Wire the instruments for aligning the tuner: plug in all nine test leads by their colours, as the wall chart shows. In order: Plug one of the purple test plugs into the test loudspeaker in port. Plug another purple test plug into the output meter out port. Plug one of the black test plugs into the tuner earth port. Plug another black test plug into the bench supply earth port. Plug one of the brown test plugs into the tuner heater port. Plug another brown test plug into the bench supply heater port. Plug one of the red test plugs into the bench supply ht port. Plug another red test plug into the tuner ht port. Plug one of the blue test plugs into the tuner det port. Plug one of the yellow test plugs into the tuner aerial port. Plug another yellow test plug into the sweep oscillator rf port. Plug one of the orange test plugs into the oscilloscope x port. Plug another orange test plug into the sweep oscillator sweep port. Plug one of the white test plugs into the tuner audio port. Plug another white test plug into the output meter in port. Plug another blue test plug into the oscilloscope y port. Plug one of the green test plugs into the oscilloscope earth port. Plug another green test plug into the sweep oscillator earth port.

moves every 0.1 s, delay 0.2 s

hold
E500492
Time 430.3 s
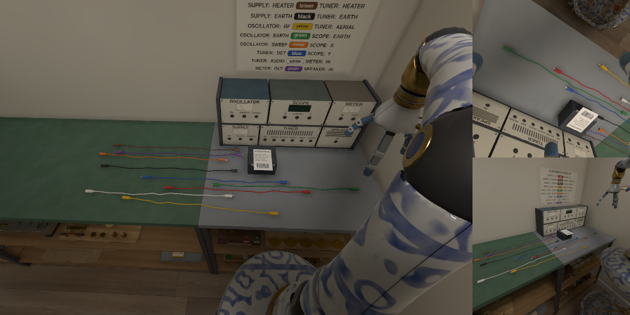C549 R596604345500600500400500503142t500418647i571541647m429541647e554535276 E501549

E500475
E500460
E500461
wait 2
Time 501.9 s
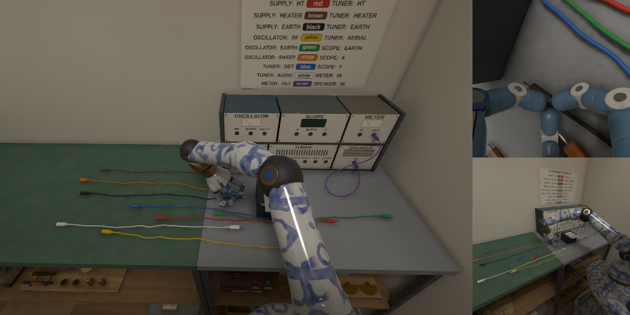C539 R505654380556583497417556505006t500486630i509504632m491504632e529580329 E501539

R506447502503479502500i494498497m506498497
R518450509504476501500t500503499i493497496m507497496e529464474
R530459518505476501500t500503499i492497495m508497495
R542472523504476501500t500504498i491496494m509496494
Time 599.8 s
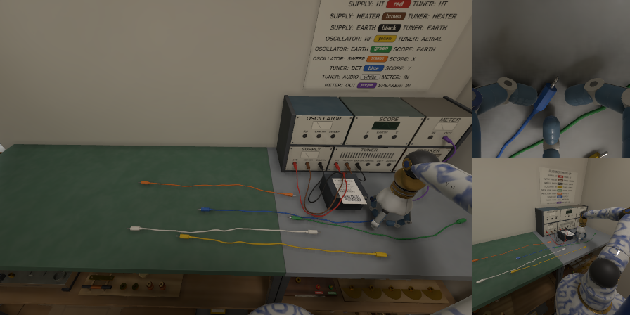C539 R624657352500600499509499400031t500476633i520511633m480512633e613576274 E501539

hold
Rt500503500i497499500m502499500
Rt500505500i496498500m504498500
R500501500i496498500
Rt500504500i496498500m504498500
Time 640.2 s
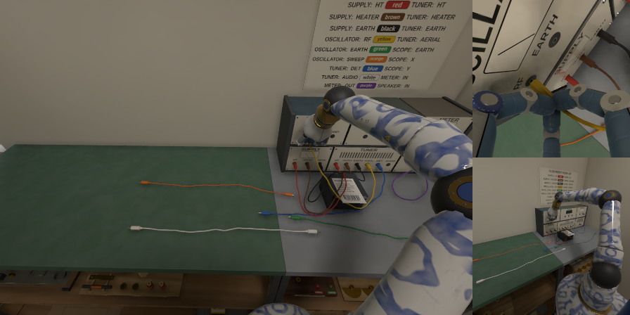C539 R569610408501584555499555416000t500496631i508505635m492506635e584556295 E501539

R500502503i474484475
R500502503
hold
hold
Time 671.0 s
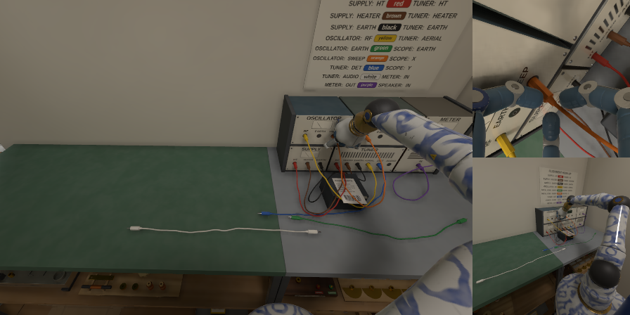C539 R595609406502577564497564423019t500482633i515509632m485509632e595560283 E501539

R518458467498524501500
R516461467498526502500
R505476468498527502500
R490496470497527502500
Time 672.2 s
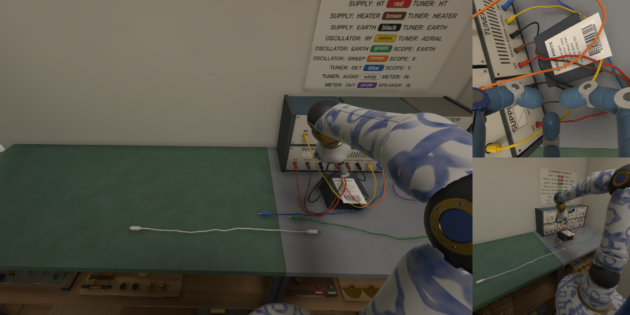C539 R579612371550581529428558462019t500483633i515509632m485509632e558539276 E501539

R472543476498516501500e507508524
R480543474499512501500e506507519
R486543473499509501500
R489542473499507501500
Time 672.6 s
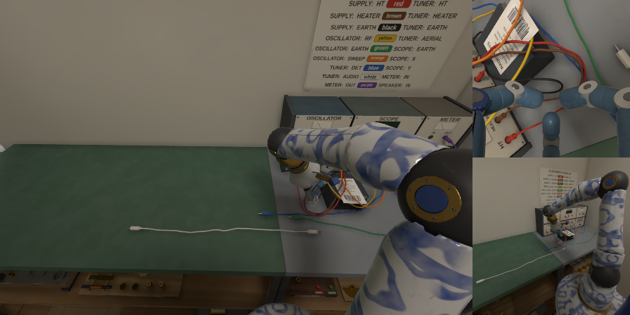C539 R565631360556582513420557482019t500483633i515509632m485509632e560543286 E501539

R492536476499505502500
R494528482499504502500
R496516489
hold
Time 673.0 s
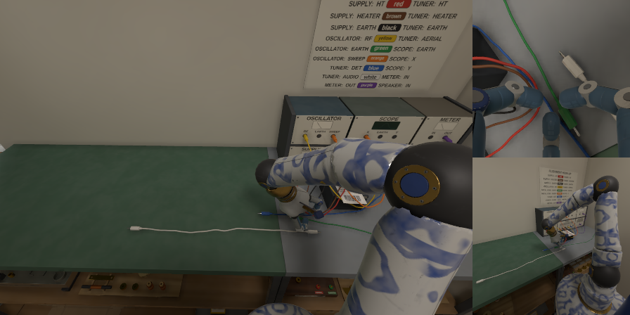C539 R561648349556583508418556489019t500483633i515509632m485509632e560545291 E501539

R500500499
hold
R500500500
R504504497
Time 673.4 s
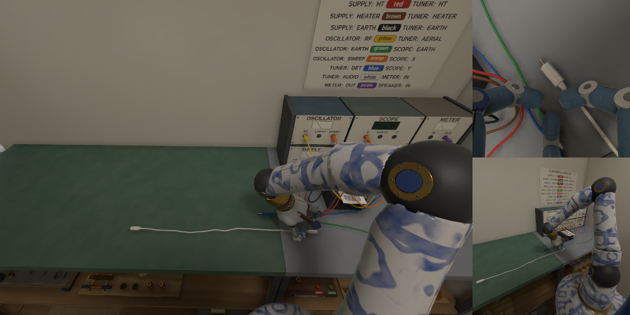C539 R560651347555583506417556490019t500483633i515509632m485509632e560545292 E501539

R509509493500500499500
R509512493
R505513496
R502509499
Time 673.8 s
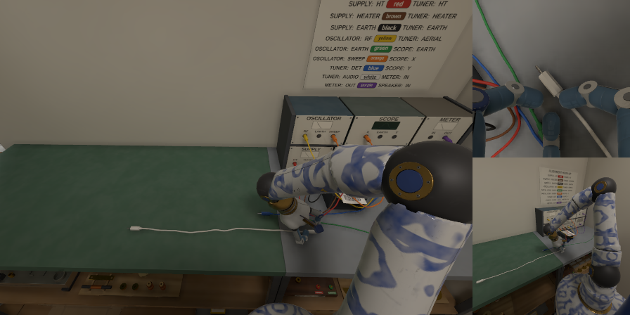C539 R563654345556583506418556490019t500483633i515509632m485509632e561546292 E501539

Rt500501499i499500500
R501504500t500505500i496500501m504500501
Ri496500501m504500501
Rt500499500
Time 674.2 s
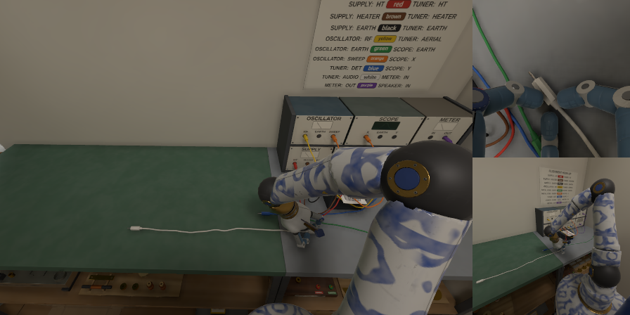C539 R563656345556583506418556490017t500483633i515506632m485506632e561546294 E501539

Rt500499500i495499500m505499500
Ri499501500m505499500
Rm505499500
R502503500m505499500
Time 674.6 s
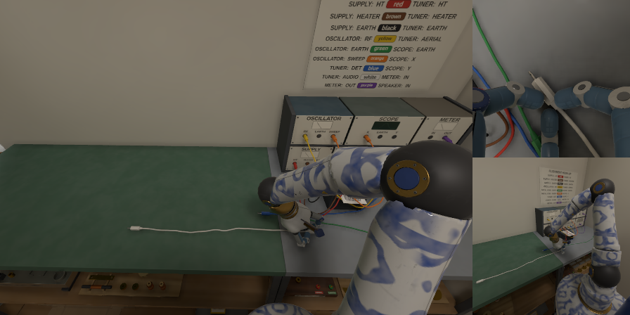C539 R563656345556583506418556490012t500483632i512505633m489504632e561546294 E501539

Rm505499500
Rm501501500
Rt500503499i496500498m504499497
Rt500504498i494499497m505499496
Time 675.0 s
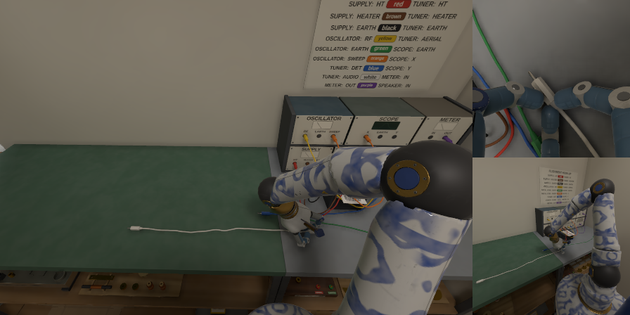C539 R563656345556583506418556490010t500483632i513505632m492503633e562546294 E501539

hold
hold
hold
Re506503503
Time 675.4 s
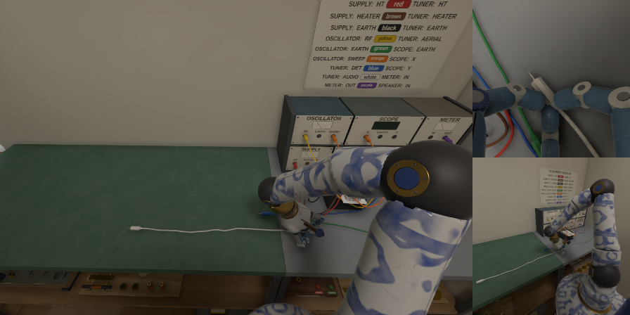C539 R563656345556583506418556490008t500485631i512505632m492503632e562547294 E501539

Re516507505
Re525512508
Re532517510
Re535521512
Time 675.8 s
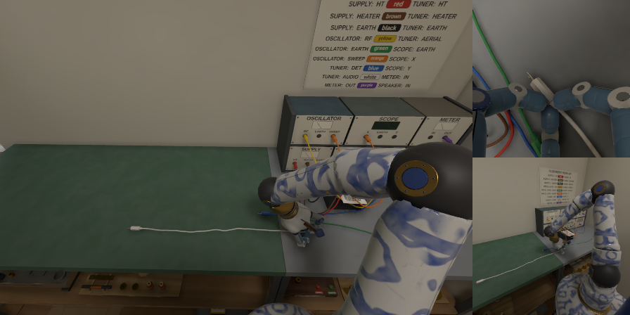C539 R563656345556583506418556490007t500486630i512504631m492503632e567549295 E501539

Re536525513
Re531524511
hold
hold
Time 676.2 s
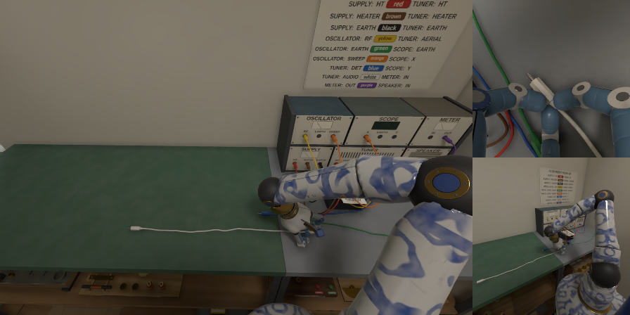C539 R563656345556583506418556490007t500486630i512504631m492503632e581558299 E501539

hold
R503489501
R504473502e500489482
R503456502t500501500i495499498m505498497e499484474
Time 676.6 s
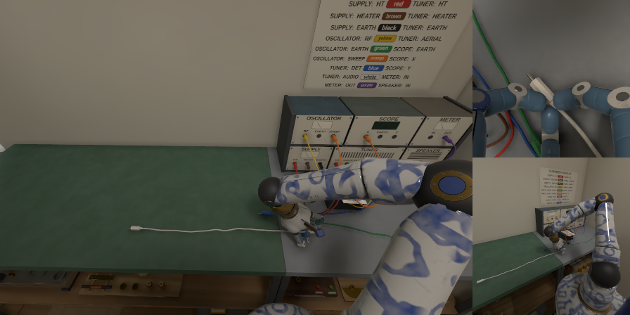C539 R564654344556583506418556490006t500486630i511505631m493503632e582558298 E501539

R504446503t500502500i494498497m506497496e496481470
R504442504t500503499m507497495e494483470
R504441504t500503499i493497496m508497495e494487474
R507441503t500504499i492497495m509496494e496490477
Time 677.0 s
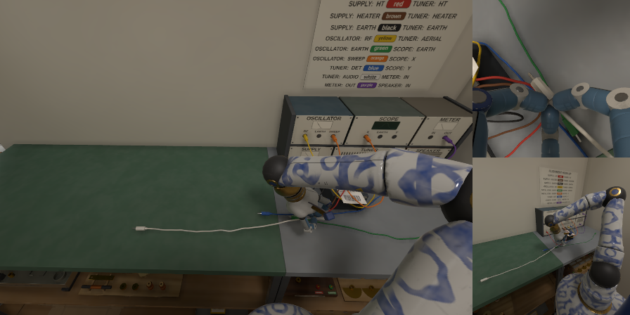C539 R565633346555583507418556490005t500487630i510504632m492503632e581551286 E501539

R512446502500499499500i491496494m510496493e501493480
R527466500500495499500t500504498i490496493m511495492
R541488499500491499500t500504498i489496493m512496492
R548504498500490499500i488496493m512495491
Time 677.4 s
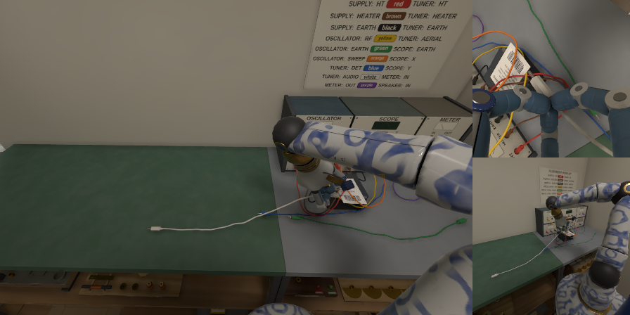C539 R572612347555583509418556487003t500490630i510503632m493502632e583548275 E501539

R547513497501489498500t500505497i487496492m513495490
R547517497501489498500i487495491m514494489e533522474
R547517496501490499500t500506496i486495490m515494488e532525474
R547517497501490499500t500507496i485494489m516494488e528525472
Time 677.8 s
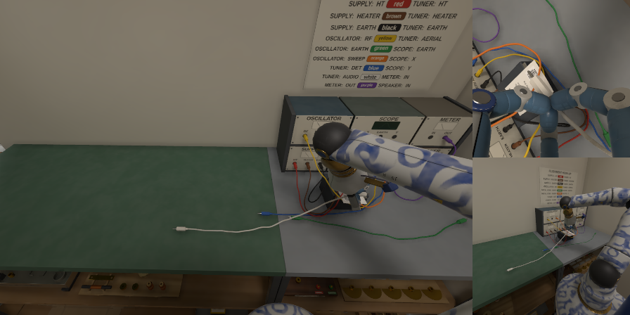C539 R592616346554582518422557474002t500490630i510503632m493501633e597556264 E501539

R547517497501489499500m516493487e525525471
R547517497501489499500t500508495i484494488m517493486e522526471
R545517497501490499500i483493487m518492485e519526473
R537514497501492499500t500509494i482493486m519492484e514522478
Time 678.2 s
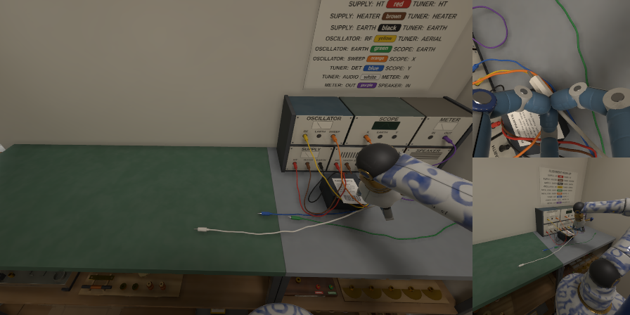C539 R612624345550582527427557463002t500491630i510503632m493501633e609567252 E501539

R527510498501494499500i482492485e509516484
R514505499t500510493i481492484m520491482e504509492
R504502499500499499500m521491481
R501500500t500511492i480491483m521490481
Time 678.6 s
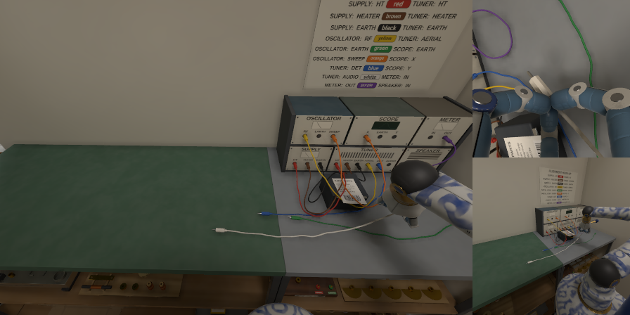C539 R624628345548581533431558457002t500491630i509503633m493501633e613575245 E501539

Ri479491482m522490480
R500500500t500512491i479491481m523490479
Rt500513491i478490480m523489478 B500495500
B500487500
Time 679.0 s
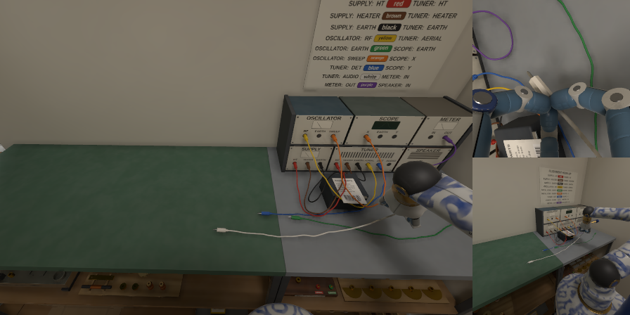C539 R624628344548581533431558457001t500491631i509502633m493501634e613574245 E501539

B500478500
Rt500513490m524489477 B500469500
B500462500
B500456500
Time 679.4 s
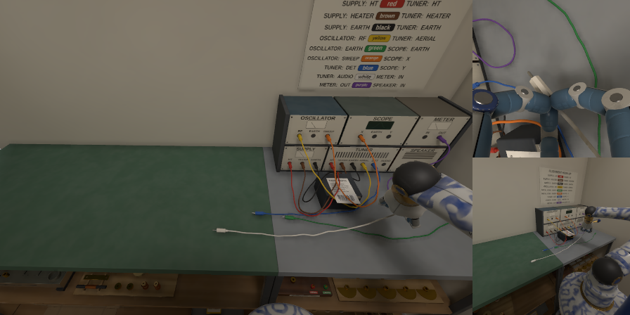C539 R624628344549581533432559457001t500491631i509503633m493502634e613574245 E501539

B500452500
B500451500
B500452500
B500455500
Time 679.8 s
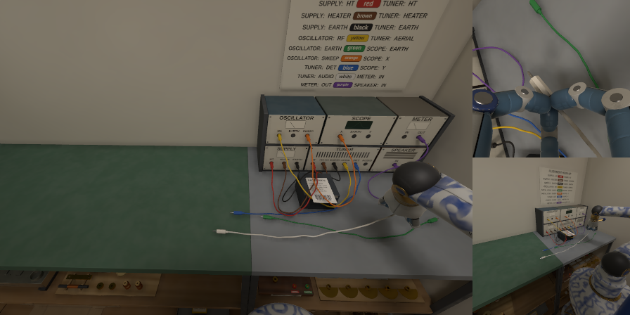C539 R624628344548581533431558457001t500491631i509503633m493502634e613574245 E501539

B500460500
B500466499
B500474499
B500484500
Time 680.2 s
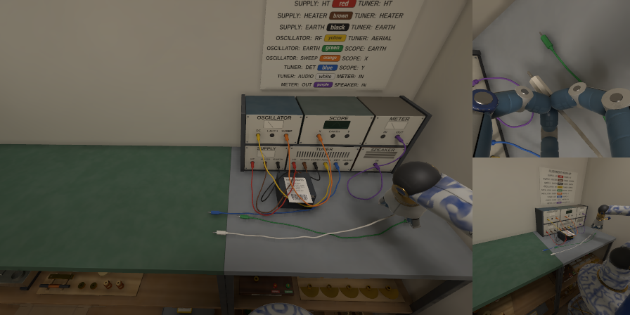C539 R624628344548581533431558457001t500491631i509503633m493502634e613574245 E501539

hold
hold
hold
hold
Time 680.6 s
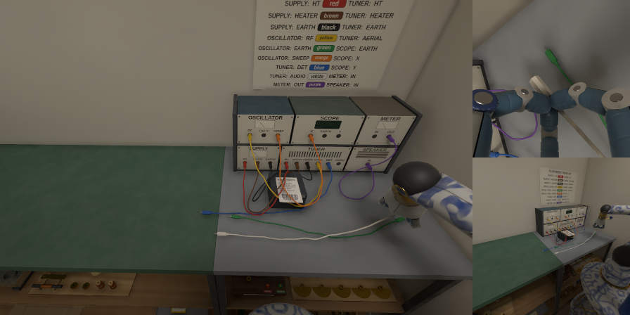C539 R624628344548581533431558457001t500491631i509503633m493502634e613574245 E501539

hold
R499486502500495500500
R498473507501489499500
R493472523502483499500
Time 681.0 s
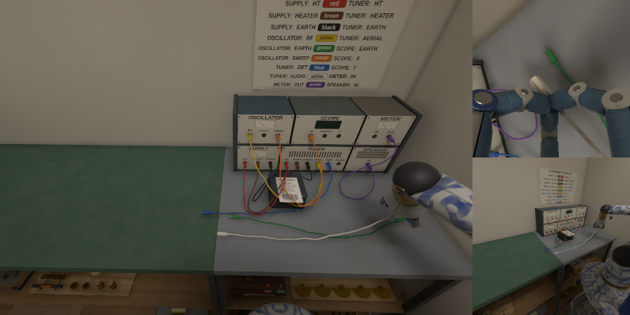C539 R624626345548581534433558455001t500491631i509503633m493502634e613574244 E501539

R489478540502478499500
R486489551501477499500e512513532
R484499555502478499500i477490479
R483504558502478499500
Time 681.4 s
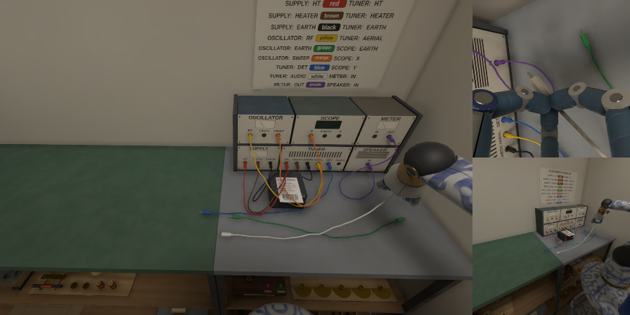C539 R620616360536580548449560438001t500491631i509502633m493502634e615577252 E501539

R483505558503478498500
R485511554503478498500e507524539
R488518548503479499500e508530535
R492528537503480499500
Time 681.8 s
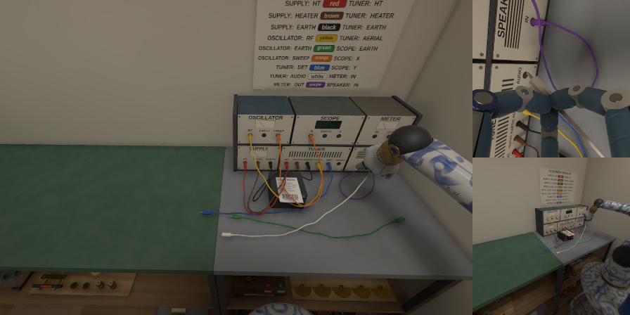C539 R612619385520578559473562426001t500492631i509502633m493502634e618584270 E501539

R495535527503482499500
R499540518502484499500
R501541513502486499500
R501535510502488500500
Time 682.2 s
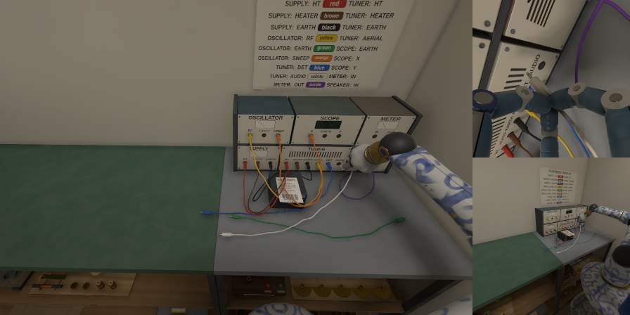C539 R610633398504577564494564423001t500492631i509502633m493502634e621598279 E501539

R500527507501491500500e504525504
R500515503500495499500
hold
R500500500501500500500
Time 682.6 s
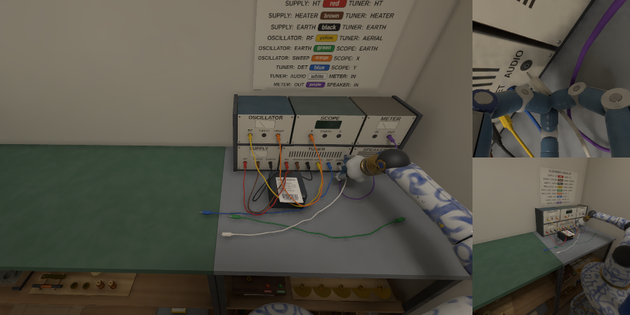C539 R609645401495576565505565424001t500492631i509502633m493502634e623607281 E501539

R500500500
hold
hold
hold
R500500500501503500500
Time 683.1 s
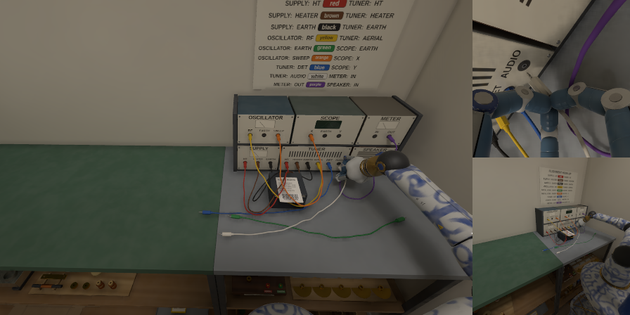C539 R609645401495575565505566425001t500492631i509502633m493502634e623608281 E501539

R500500501503505500500
R500500501504505500500
R500500501503505501500
R499500501
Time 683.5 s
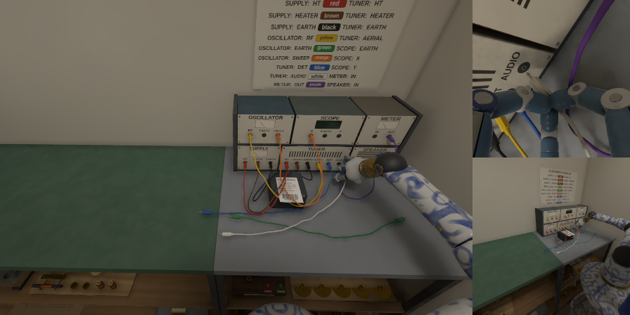C539 R610645402499573568501568427001t500492631i509502634m493502634e624607279 E501539

R500499502501501500500
R500499504
R500500505
R500500507
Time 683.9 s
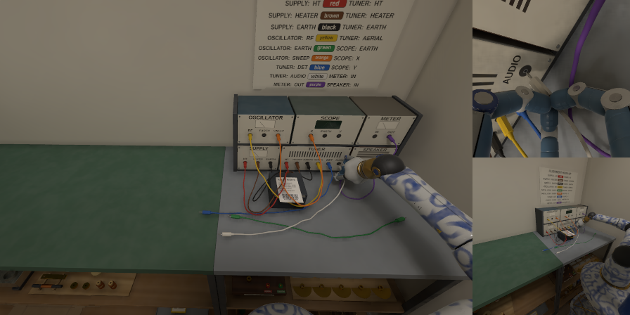C539 R610645403501572569498569428001t500492631i509502634m493502634e623607280 E501539

R500500507
R500500508t500513490m524488477
R500500510
R500500511
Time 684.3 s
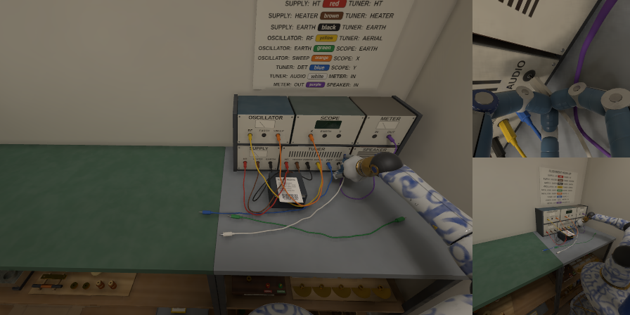C539 R610645406501572569498569428001t500492631i509503634m493502634e623607282 E501539

R500500512
R500500510
R500500507
R499501503
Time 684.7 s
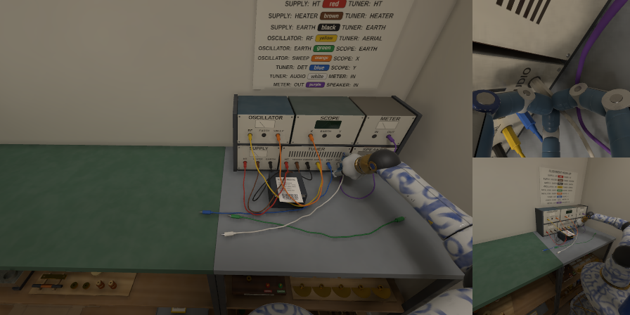C539 R610645408501572569498569428000t500494630i509504634m493504634e622607285 E501539

R499501500
R499501499m524486477
Ri477488478
hold
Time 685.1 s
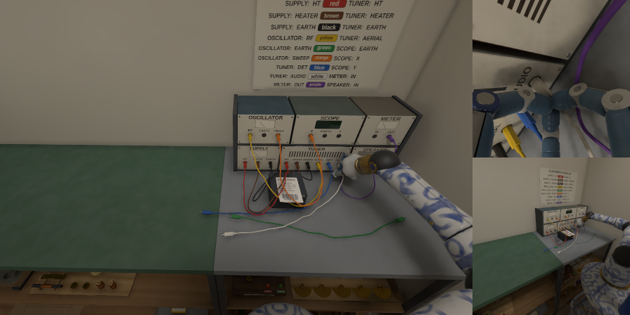C539 R610645407501572569499569428000t500493631i509503634m493503634e622607284 E501539

R500500501
Rm524487477
Rt500507494i483492485m517491484
Rt500498499i495499493m504499493
Rt500491502i505505498m493505498
Rt500491502i506506499m492506499
Rt500492502i507506500m491507500
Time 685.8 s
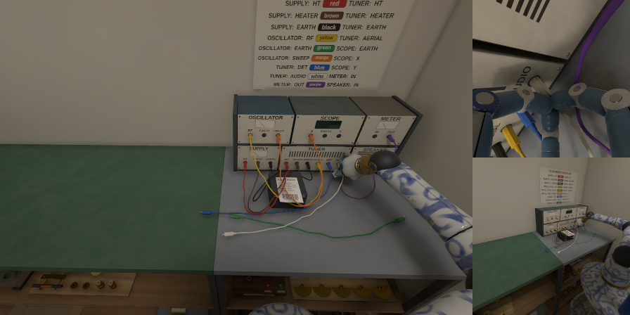C539 R610645407501572569499569428002t500491630i509503633m493503633e622607284 E501539

Ri504503501m495503501
Ri501501501m499501501
Rm500500501
hold
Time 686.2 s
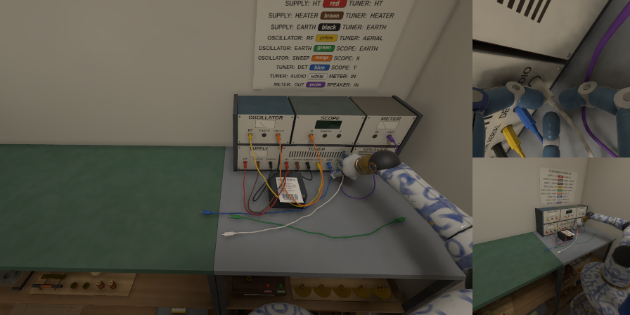C539 R610645407501572569499569428019t500482632i515509633m485509633e622607284 E501539

R500498498t500501500
R500487494499499500500
R500473490499497499500e501492492
R500458490499491499500
R501446492499485499500
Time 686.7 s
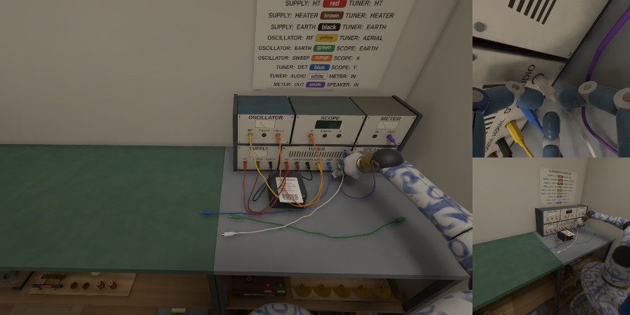C539 R610639405500572569500569428019t500483632i515509633m485509633e622605282 E501539

R499439492499482499500
R495440490498482499500e491483511
R482450484498480498500
R467464477498479498500
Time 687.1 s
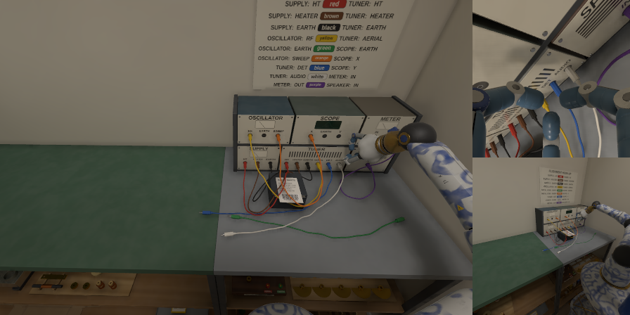C539 R609615401485574566519567429019t500483632i515509633m485509633e620597284 E501539

R455483472498480499500
R449499470498482499500
R447506470499483499500
R446507469498484499500
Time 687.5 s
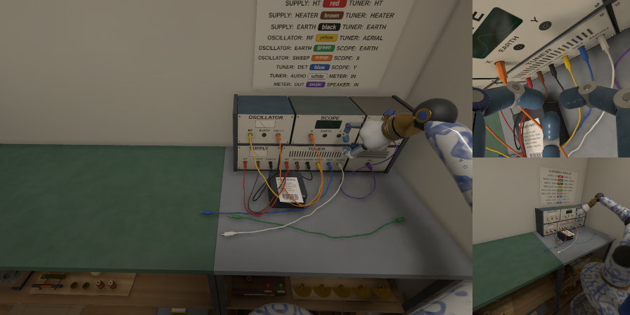C539 R591606389469576557541565436019t500483632i515509633m485509633e620594281 E501539

R446508469498484499500e503507499
R446508470498483499500
R446508470498483500500
R445507469498483500500
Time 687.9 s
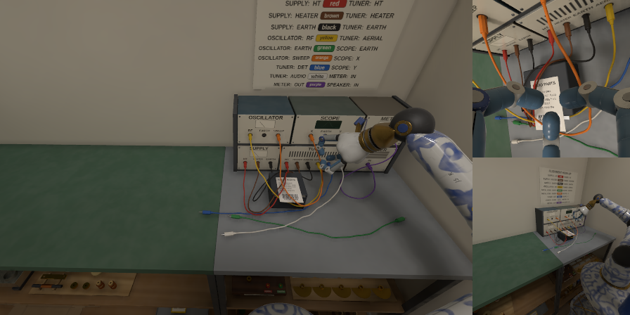C539 R567609376459578548556563446019t500483632i515509633m485509633e621597279 E501539

R445507469498483500500
R446508470497484499500
R446508470498484499500
R445507470498483499500e492500522
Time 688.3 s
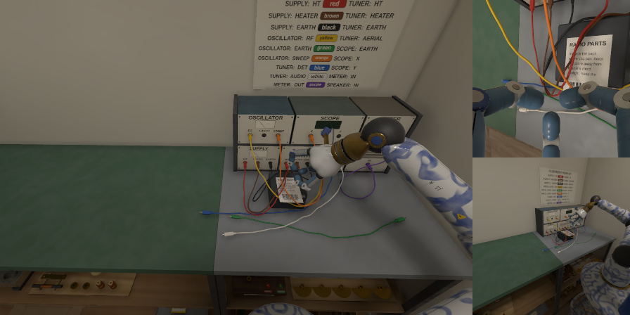C539 R544612362450579535569561460019t500483632i515509633m485509633e620596282 E501539

R445507470498483500500e489499526
R446509470498484500500e487498527
R450516472498483499500
R456526476498482499500
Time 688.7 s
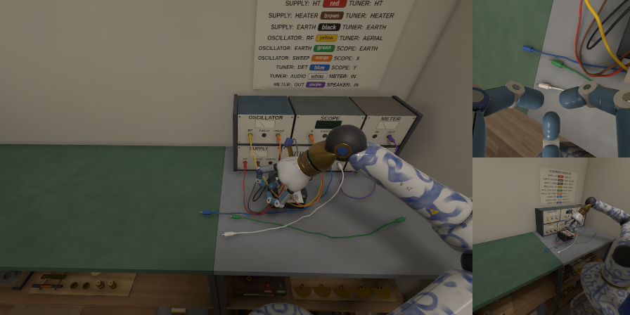C539 R520615349445581521577559476019t500483632i515509633m485509633e616595292 E501539

R469538483498482499500
R482547490498483499500
R491551496498485500500
R497550498499487500500e499535512
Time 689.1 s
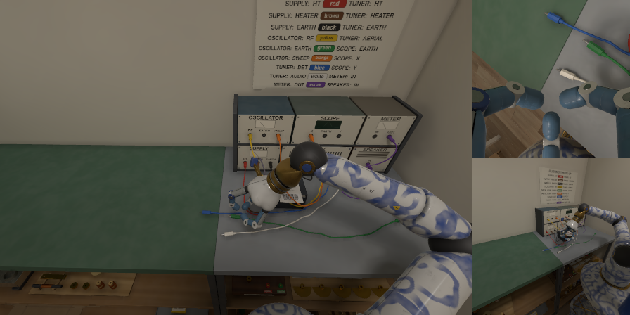C539 R506631341444583504583556496019t500483632i515509633m485509633e611601303 E501539

R500542499499489499500e499529509
R500530500499492499500e498521507
R500516500e499510503
hold
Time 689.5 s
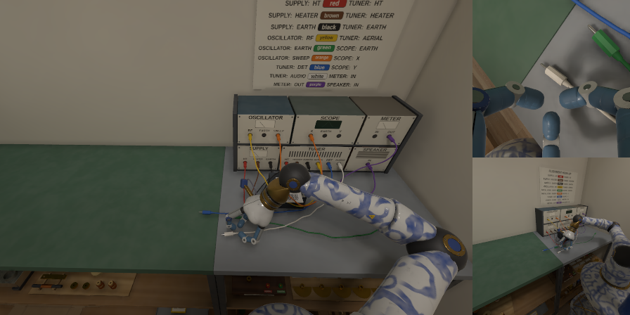C539 R505649340444583493582556509019t500483632i515509633m485509633e611614307 E501539

hold
hold
hold
hold
hold
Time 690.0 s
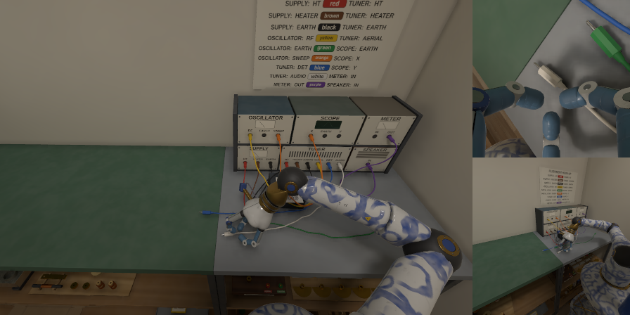C539 R505650340445583493582556509019t500483632i515509633m485509633e611614308 E501539

R501499500
hold
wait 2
R495504504500499500500
R491508507501498500500
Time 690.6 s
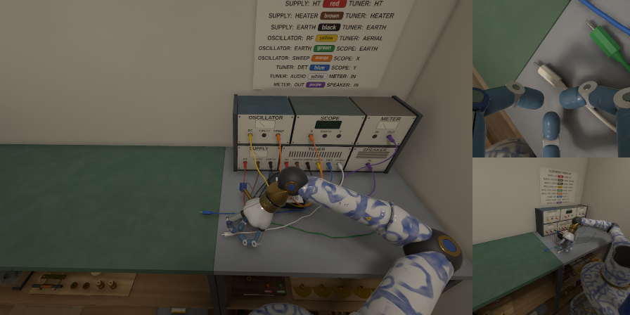C539 R506650340445583493582556509019t500483632i515509633m485509633e611614307 E501539

R491510506501498500500
R494510504
R497509503500499500500
R499508501
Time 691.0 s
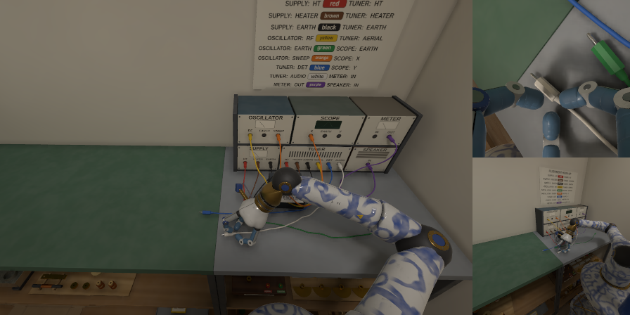C539 R502654342445583492582556511019t500483632i515509633m485509633e608616311 E501539

R500505500
Ri500501500
Rt500504500i496499500m505499500
hold
